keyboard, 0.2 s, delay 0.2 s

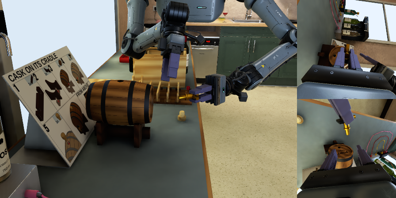R 65 250 854, -13 88 -46, 23 -42 -88, 62. L 148 309 829, -80 2 -59, -6 -100 5, 17. Base. Camera 464, 0 36 93, 100 0 0

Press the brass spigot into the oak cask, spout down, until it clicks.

R> a38 r3 w10 k1 e1 l2 z30 L> a6 f5 i7 e2 j2 x17
